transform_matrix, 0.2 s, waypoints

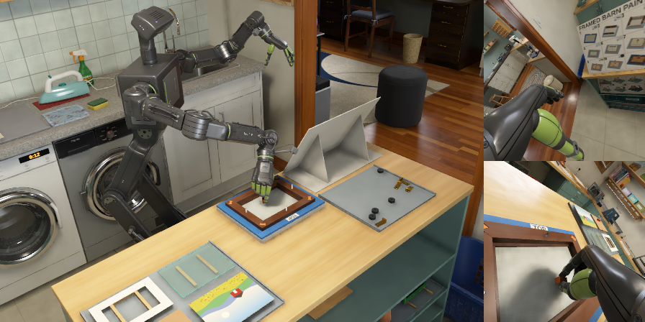R 545 -339 44, -10 -10 -99, 9 -99 9, 0, tips 9 38 124, 16 55 125, 7 44 65, -10 43 58, -22 41 53. L 508 339 330, 0 0 -100, -100 0 0, 96, tips 15 12 123, 21 -106 124, 4 -106 125, -13 -107 122, -28 -104 102. Base. Camera 805 -1773 1061, -20 84 -50, 98 20 -6
right matrix: 0.991 0.092 -0.095 0.545 0.082 -0.991 -0.102 -0.339 -0.104 0.093 -0.990 0.044; gripper: 0.000; thumb: 0.009 0.038 0.124; index: 0.016 0.055 0.125; middle: 0.007 0.044 0.065; ring: -0.010 0.043 0.058; little: -0.022 0.041 0.053
left matrix: 0.000 -1.000 -0.002 0.508 -1.000 0.000 -0.002 0.339 0.002 0.002 -1.000 0.330; gripper: 0.096; thumb: 0.015 0.012 0.123; index: 0.021 -0.106 0.124; middle: 0.004 -0.106 0.125; ring: -0.013 -0.107 0.122; little: -0.028 -0.104 0.102
base: 0.000 0.000 0.000

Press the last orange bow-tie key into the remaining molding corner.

right matrix: 0.992 0.093 -0.086 0.546 0.084 -0.992 -0.099 -0.339 -0.095 0.091 -0.991 0.041; thumb: 0.013 0.045 0.122; index: 0.018 0.049 0.123; middle: 0.007 0.045 0.063; ring: -0.011 0.043 0.058; little: -0.022 0.041 0.052
left matrix: 0.000 -1.000 -0.002 0.508 -1.000 0.000 -0.001 0.340 0.001 0.002 -1.000 0.330
